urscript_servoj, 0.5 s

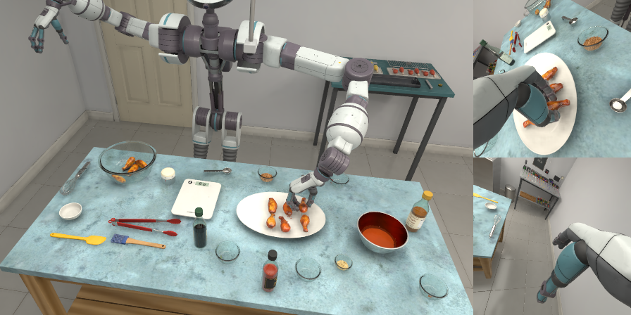R joints 111 131 -67 116 94 -86 5, 192 -740 449, 1 0 -100, 94 -34 1, 119, tips 21 -14 152, 30 130 154, 6 130 155. L joints 92 78 -105 91 118 -58 -78, 550 530 50, 0 16 -99, -21 97 15, 25, tips 22 -33 153, 30 -76 154, 6 -81 156. Torso joints 562. Base. Camera 1605 468 1060, -78 -16 -61, -22 97 3
servoj([1.9354, 2.2826, -1.1645, 2.0239, 1.6465, -1.4932, 0.0802]) # right
rq_move(0) # right
set_thumb([0.021, -0.014, 0.152]) # right
set_index([0.030, 0.130, 0.154]) # right
set_middle([0.006, 0.130, 0.155]) # right
servoj([1.6050, 1.3658, -1.8331, 1.5921, 2.0509, -1.0097, -1.3696]) # left
rq_move(201) # left
set_thumb([0.022, -0.033, 0.153]) # left
set_index([0.030, -0.076, 0.154]) # left
set_middle([0.006, -0.081, 0.156]) # left
set_torso([0.562])
set_base([0.000, 0.000, 0.0000])

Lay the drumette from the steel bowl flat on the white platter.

servoj([1.5929, 1.3590, -1.8335, 1.5828, 2.0547, -1.0020, -1.3759]) # left
rq_move(233) # left
set_thumb([0.022, -0.042, 0.151]) # left
set_index([0.030, -0.073, 0.153]) # left
set_middle([0.006, -0.076, 0.154]) # left
set_base([0.000, 0.000, -0.0003])
